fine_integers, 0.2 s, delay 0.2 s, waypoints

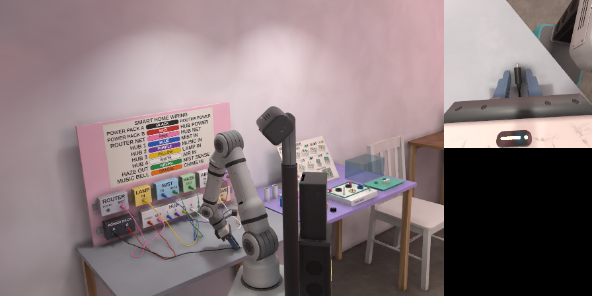R 222 -244 776, -48 -14 -86, -29 96 0, 26. Base. Camera -231 1455 1691, 27 -93 -25, -96 -26 -6
22205,-24359,77640,3907,-25890,997,2614,0,0,0

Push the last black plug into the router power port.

22166,-24334,77601,3903,-25894,995,14,52,-5,0
